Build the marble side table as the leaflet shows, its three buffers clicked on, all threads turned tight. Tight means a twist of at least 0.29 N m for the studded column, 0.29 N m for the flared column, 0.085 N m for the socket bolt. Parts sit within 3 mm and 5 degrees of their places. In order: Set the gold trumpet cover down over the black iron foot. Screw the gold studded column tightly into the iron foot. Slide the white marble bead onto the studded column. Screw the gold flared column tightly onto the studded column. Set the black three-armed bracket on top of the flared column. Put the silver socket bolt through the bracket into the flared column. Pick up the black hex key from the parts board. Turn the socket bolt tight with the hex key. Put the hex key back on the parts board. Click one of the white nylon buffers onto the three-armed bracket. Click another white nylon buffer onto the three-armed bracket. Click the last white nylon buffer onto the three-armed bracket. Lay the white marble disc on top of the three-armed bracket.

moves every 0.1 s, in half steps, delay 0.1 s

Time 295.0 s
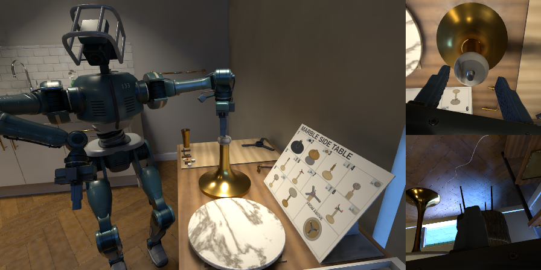C521 R398610392511582444598500518000e330530401 L518574468500600500515500599073e519534542

L490488571
L487522582500496500500
L487550582500494500500
L489564575
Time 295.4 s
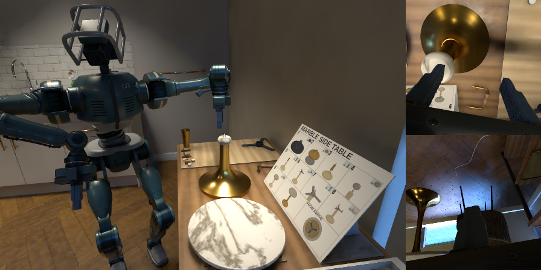C521 R398610392511582444598500518000e330530401 L515577485501600500511500599078e516538559

L489570569501496501500
L491566562501496501500
L494548545
L495530530500498500500
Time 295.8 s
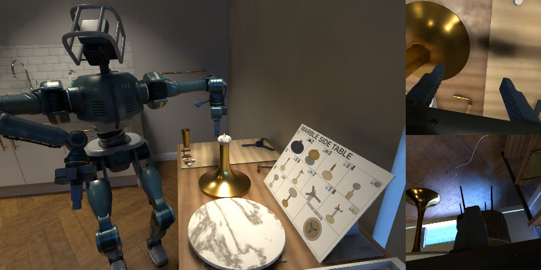C521 R398610392511582444598500518000e330530401 L513591498500600500509500600078e509542573

L497514514
hold
hold
B500500501
B500497508
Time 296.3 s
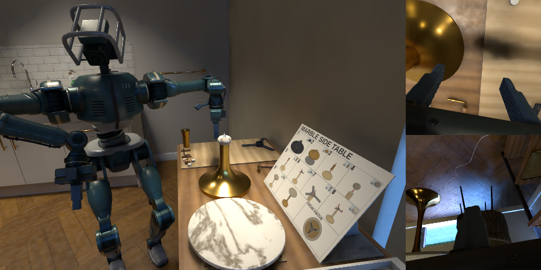C521 R398610392511582444598500518000e330530401 L513592500500600500508500600078e508542575

B499492522
L500500500 B499486538
B499481550
B499477560
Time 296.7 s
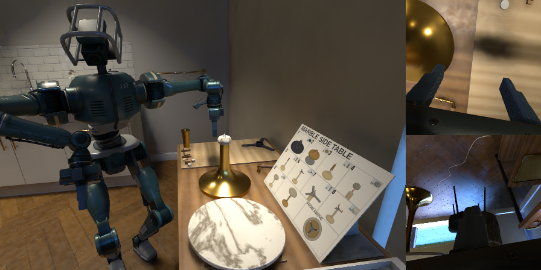C521 R406610391517582445596500528000e337530393 L509592511500600500497500600078e496542585

B499475566
B499474569
B499475567
B499478561
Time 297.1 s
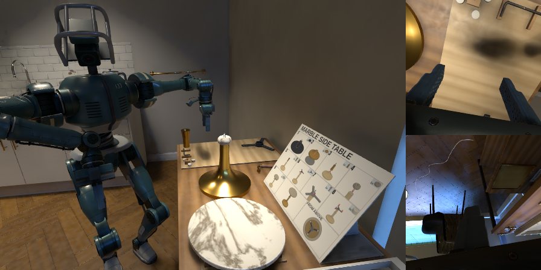C521 R422610392527582450588500548000e354530380 L497592531500600500477500597078e470542601

B499481552
B500485539
B500490525
B500497510
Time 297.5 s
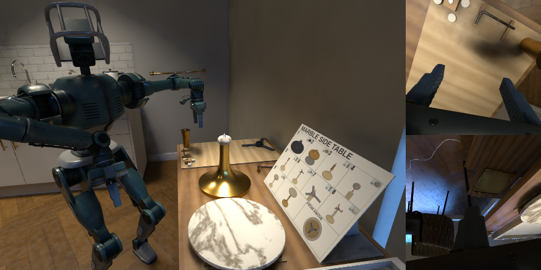C521 R431610394534582454581500558000e366530373 L489592541500600500465500594078e452542607

hold
hold
hold
hold
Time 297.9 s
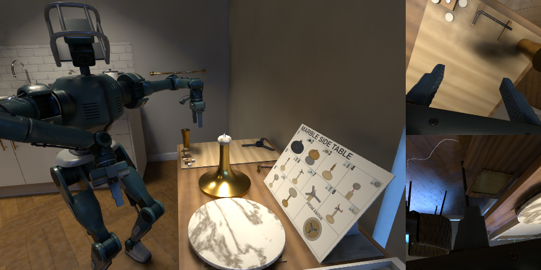C521 R432610395534582454581500559000e366530374 L489592542500600500465500593078e452542607

hold
L493504510
L483510525
L470516543
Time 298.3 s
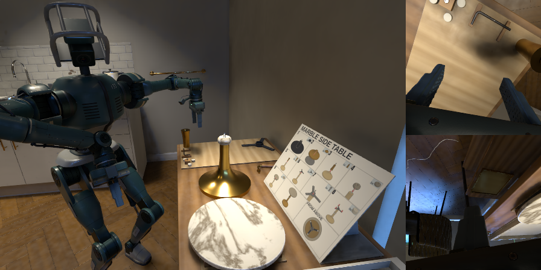C521 R432610395534582454581500559000e366530374 L487593544500600500464500593078e449543609

L459522559
L451528570
L447530574e396506534
L449528574e394506525
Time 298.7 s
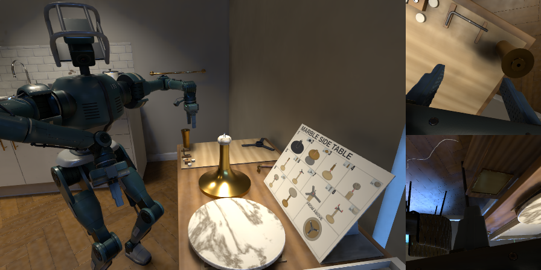C521 R432610395534582454581500559000e366530373 L477599559500600500464500593078e429544617

L457524564e406506516
L467518549
L477512531
L490506515
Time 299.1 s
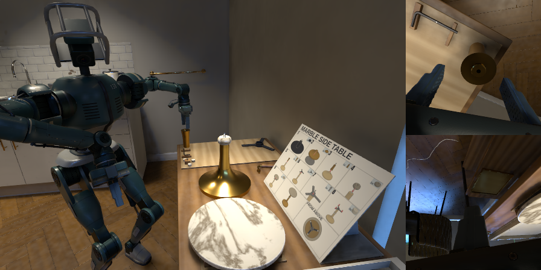C521 R432610395534582454581500559000e366530373 L469603570500600499465501594078e413544620

hold
hold
hold
hold
L500514497
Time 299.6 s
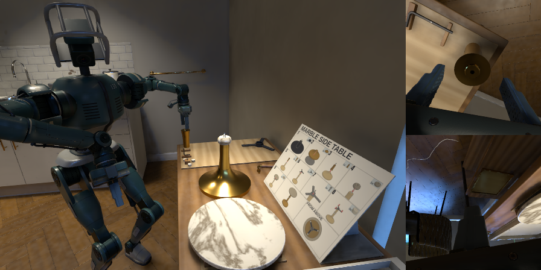C521 R432610395534582454581500559000e366530373 L469604570500600500464500593078e412544620

L500530497
L500546497
Re499500499 L500554500e513502499
L500542500e511504497
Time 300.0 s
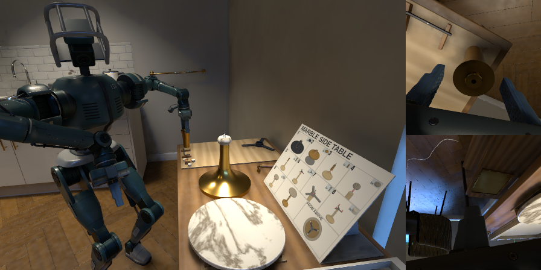C521 R432610395534582454581500559000e366530373 L469613570500600500464500593078e414544620

L500524500e509500497
Le501502499
L500502500
hold
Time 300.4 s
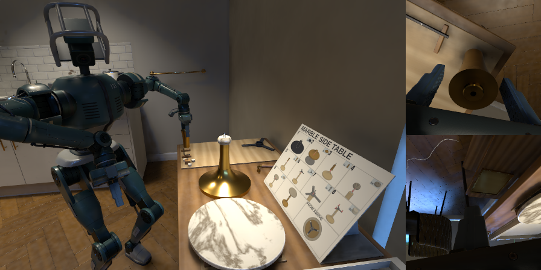C521 R432610395534582454581500559000e366530373 L469616570500600500464500593078e415544620

L500500500500500500460
L500500500500500500460
L500500500500500500460
L500500500500500500460
L500500500500500500460
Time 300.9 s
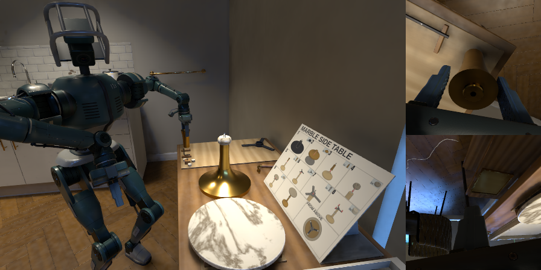C521 R432610395534582454581500559000e366530373 L469616570500600500464500593054e415544620

L500500500500500500460
L500500500500500500490
L500500500500500500490
L500500500500500500490
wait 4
L500492500
L501480499
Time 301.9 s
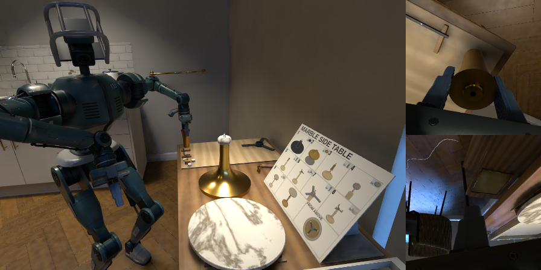C521 R432610395534582454581500559000e366530373 L469616570500600500464500593052e415544620

L501460496
L503444489500498500500
L510442470500496500500e530504496
L521446449500492500500e558512494
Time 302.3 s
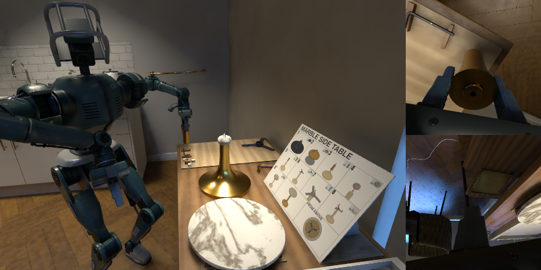C521 R432610395534582454581500559000e366530373 L470605567500600500463500593052e417544619

L531450431500490500500
L534452420500488500500
L534454414500486500500
L535452410499486499500
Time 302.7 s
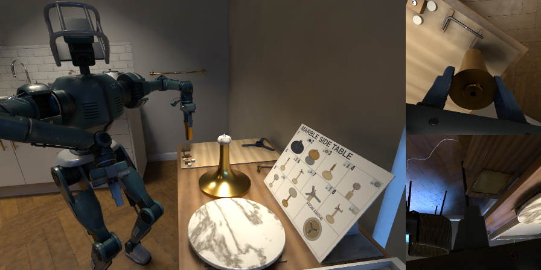C521 R432610395534582454581500559000e366530373 L476596552500600500456500590052e433544616

L535454410499486499500
L535454413500486500500
L535454413500486500500
L535452413499486499500
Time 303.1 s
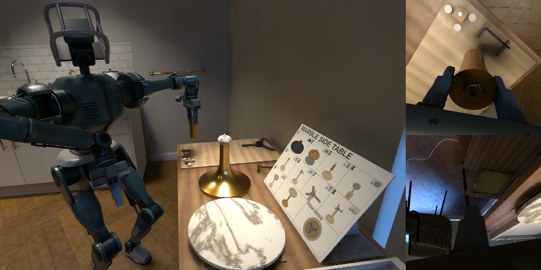C521 R432610395534582454581500559000e366530373 L484586533500600501446499584052e456541605

L535454413499488499500
L535454413497488500500
L535454413500486500500e555470419
L535452413500486500500
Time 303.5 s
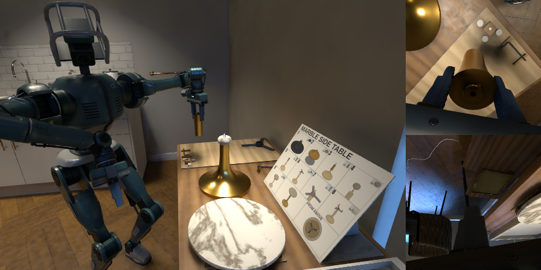C521 R432610395534582454581500559000e366530373 L492576513499600500438500578052e473537587

L535452413499486499500
L535454416499488499500
L535454416499488499500
L535452413499486499500
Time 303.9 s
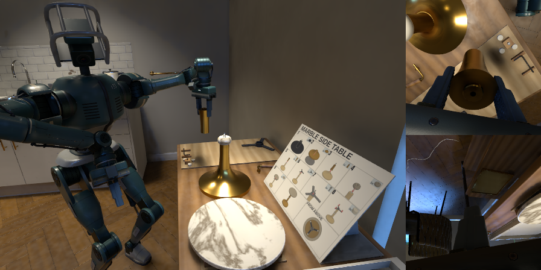C521 R432610395534582454581500559000e366530373 L501565492499600500429499571052e484529562

L532456416499486499500
L531460426500488500500
L523470447499492499500
L515480466499496499500
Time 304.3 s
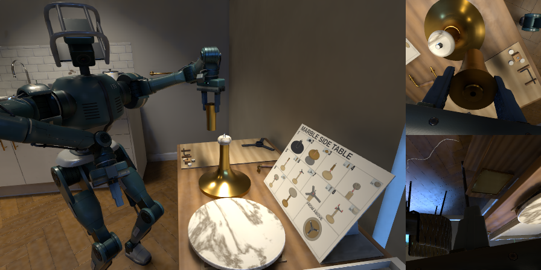C521 R432610394534582454581500559000e366530373 L507556475499600500423499564052e486524544

L507490485
hold
hold
hold
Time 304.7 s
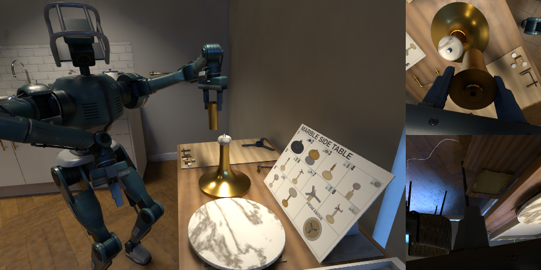C521 R432610395534582454581500559000e366530373 L508555473500600500423500563052e485523541

L510498493
L521498485
L532500475e495490466
L537500469
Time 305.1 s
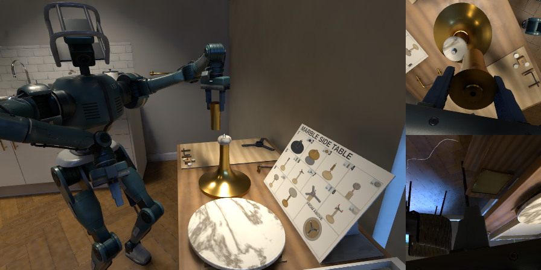C521 R432610395534582454581500559000e366530373 L513555470499600500423500563052e485522536

L534500472
L527504479
L516508488
L506512494
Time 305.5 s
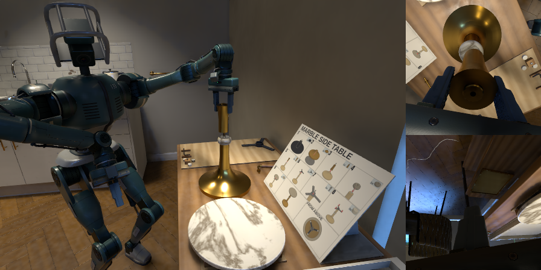C521 R432610395534582454581500559000e366530373 L519557465499600500423500563052e484522529

L501512499
L500508500
hold
hold
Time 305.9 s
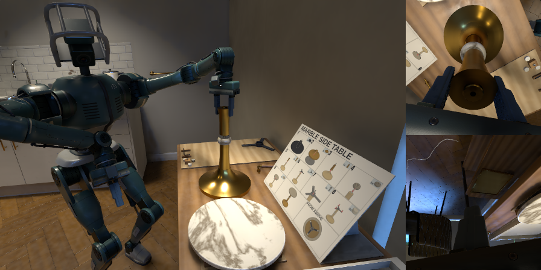C521 R432610395534582454581500559000e366530373 L519559465500600500423500563052e484523529

hold
L499504501
L499510501500508500500
L500508500501548499500
L500502500503592500500
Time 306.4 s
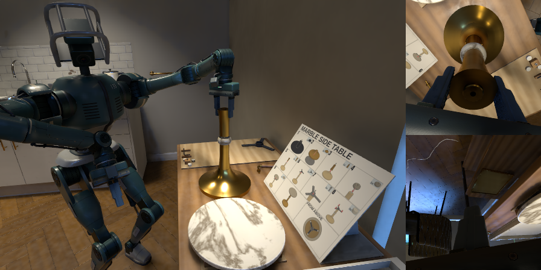C521 R432610395534582454581500559000e366530373 L519560465500600499428501569052e485524530

L500500503500612500500e500500503
L500500503500616500500
L500500503501618499500
L500500503501616499500
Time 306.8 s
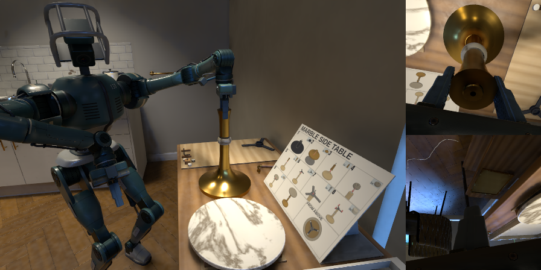C521 R432610395534582454581500559000e366530373 L519561465500600500516500599052e485525530

L500500503503616500500e499500501
L500500500503616500500
L500500500501616499500
L500500500501616499500e499500501
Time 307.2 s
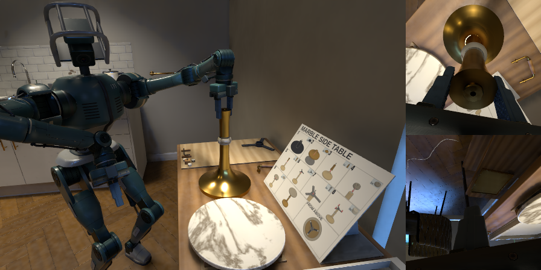C521 R432610395534582454581500559000e366530373 L519561465500600500586501550052e485526529

L500500500501616499500
L500500500501618499500
L500500500501618499500e499500501
L497500500500616497500
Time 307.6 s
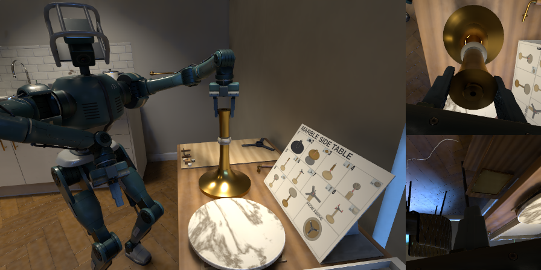C521 R432610395534582454581500559000e366530373 L519561465499600500593501464052e485526529

L497500500500616497500
L497500500500616500500e499500504
L497500500500618500500
L497500500500618500500
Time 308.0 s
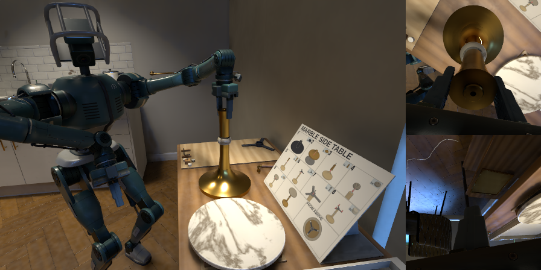C521 R432610395534582454581500559000e366530373 L519561465500600500531500405052e485526529

L497500500500618500500
L496500501500616500500e500500506
L496500501500618500500
L497502503500610500510
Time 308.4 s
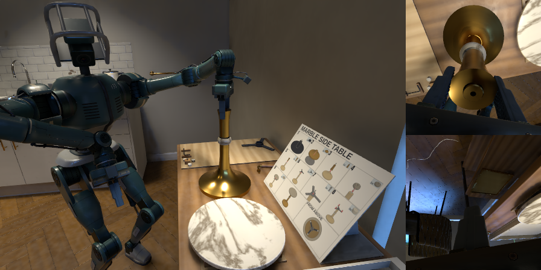C521 R432610394534582454581500559000e366530373 L519561465500600500445500417052e485527529

L497502503500570500509
L499500501499530499500
L500500500
hold
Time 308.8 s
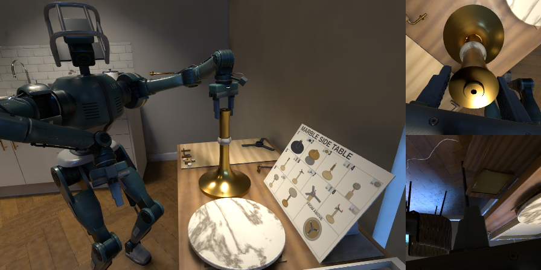C521 R432610395534582454581500559000e366530373 L519561465500600500421500439061e485527529

L500500500500500500500
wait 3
L500500500500450500500e499494501
L500500500500400500500
L500500500500386500500
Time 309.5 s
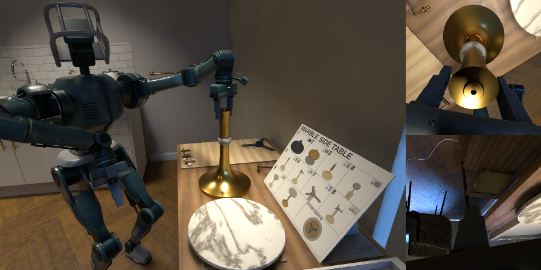C521 R432610395534582454581500559000e366530373 L519561465500600500448500414061e485527529

L500500500499384501500e500496500
L500500500499382501500
L500500500500384500500
L500500500500386500500
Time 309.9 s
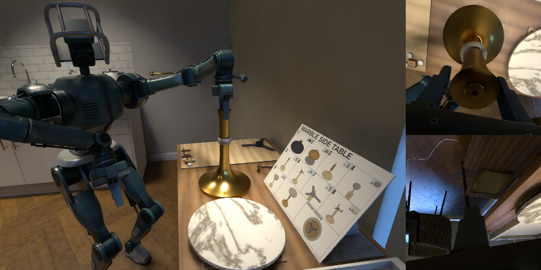C521 R432610395534582454581500559000e366530373 L519561465500600500523500403061e485526529

L500500500500384500500e499494501
L500500500500384500500
L500498500500386500500
L500500500499384501500
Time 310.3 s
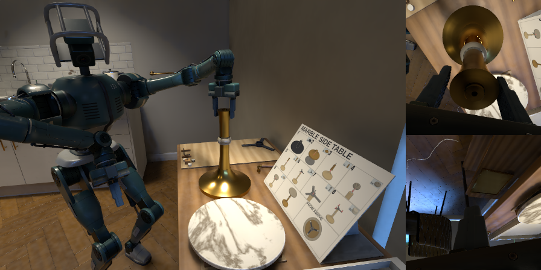C521 R432610395534582454581500559000e366530373 L519561465500600500594500466061e485526529

L500502500499384501500e500496503
L500500500500386500500
L500498500500384500500
L500502500499382501500e500496500
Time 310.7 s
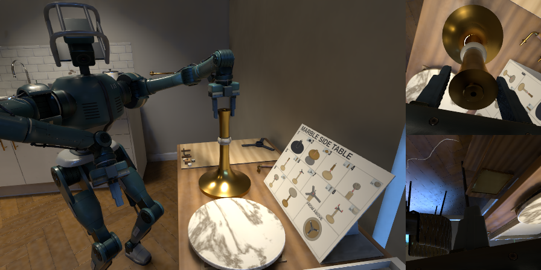C521 R432610395534582454581500559000e366530373 L519561465500600500591500542061e485526529

L500502500499382501500
L500498500500384500500
L500500500500386500500
L500500500500386500500e499494501
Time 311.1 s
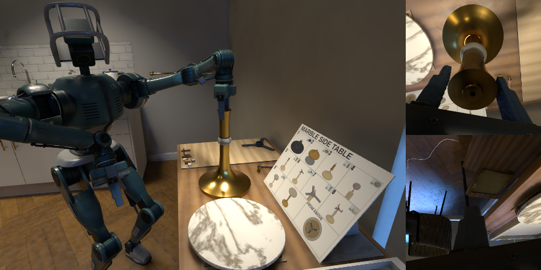C521 R432610395534582454581500559000e366530373 L519561465500600500524500597061e485525529

L500500500500384500500
L500498500499384499500
L500500500497386500500
L500500500499384501500e499494501
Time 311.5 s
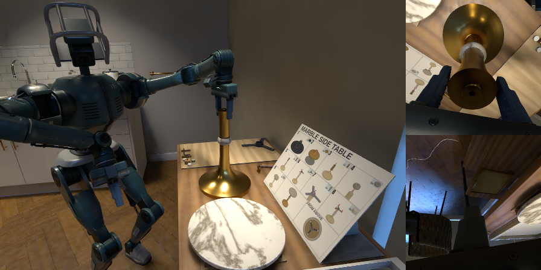C521 R432610395534582454581500559000e366530373 L519561465500600500440500580061e485525529

L500500500499382501500
L499500499500382500500
L500502500500394500460
L500500500500430500460e499494501
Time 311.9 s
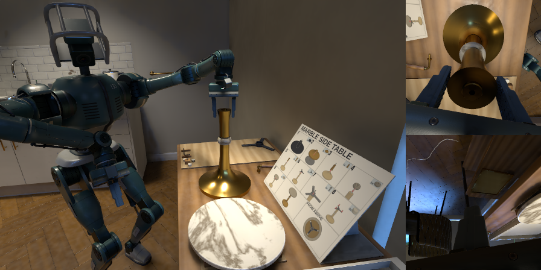C521 R432610395534582454581500559000e366530373 L519561465500600500400500495056e485524530

L500500500500470500460
L499500501500492500490
L499500501500498500490
L499500501500500500490
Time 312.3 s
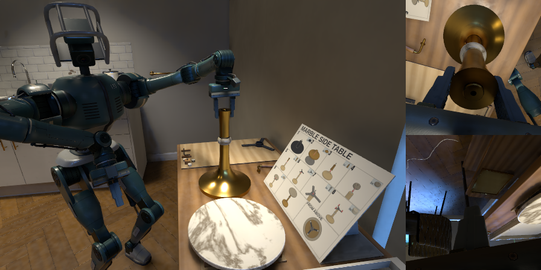C521 R432610395534582454581500559000e366530373 L519561465500600500402500481051e485524530

hold
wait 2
L499500501500550500500
L499500501500600500500
L499500501500618500500
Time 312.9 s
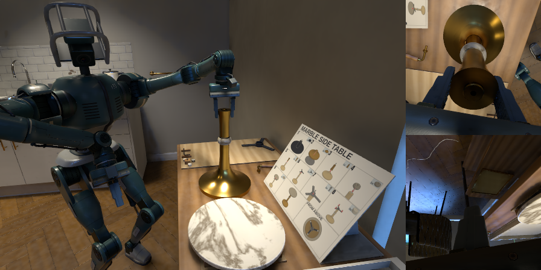C521 R432610395534582454581500559000e366530373 L519561465500600500401500517051e485524530

L499500501501620499500e500498500
L499500501501618499500
L497500500501620499500
L497500500500618500500
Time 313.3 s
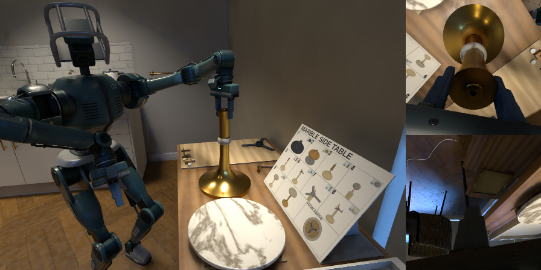C521 R432610395534582454581500559000e366530373 L519561465500600500451500587051e485525529

L497500500500620500500e500500503
L499500501500620500500
L497500503501620499500
L497500503501620499500
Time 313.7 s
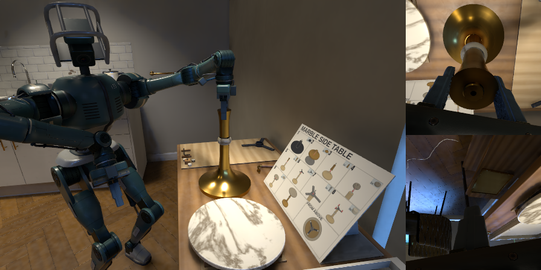C521 R432610395534582454581500559000e366530373 L519561465500600500527500596051e485525529

L497500503500618500500e501498501
L497500503503618500500
L497500503503618500500
L497500503501620499500
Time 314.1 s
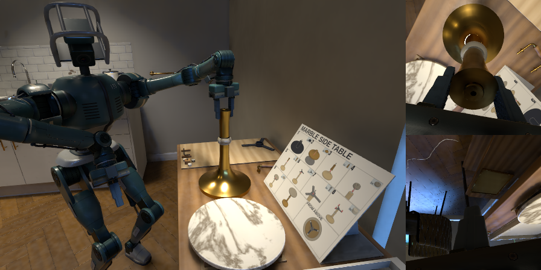C521 R432610395534582454581500559000e366530373 L519561465500600500596500529051e485526529

L497500503501618499500e500498503
L497500503501620499500
L500500503501620499500
L500500503501618499500
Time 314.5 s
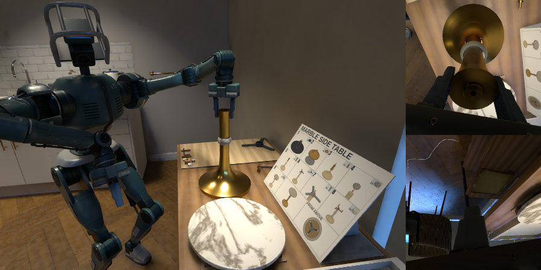C521 R432610395534582454581500559000e366530373 L519561465499600500582500443051e485526529

L500500503500618497500e501496501
L500500503500618497500
L500500503500618497500
L499500501499620499500
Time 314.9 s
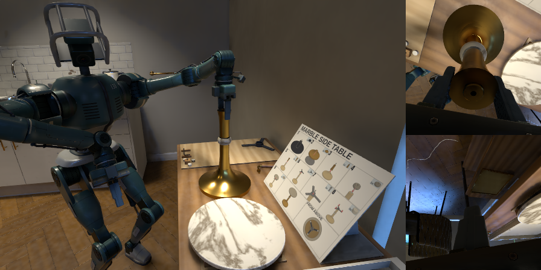C521 R432610395534582454581500559000e366530373 L519561465500600500509500400051e485527529

L499500501500620500500e500500503
L499500501500618500500
L499500501500610500510
L499500501500574500500
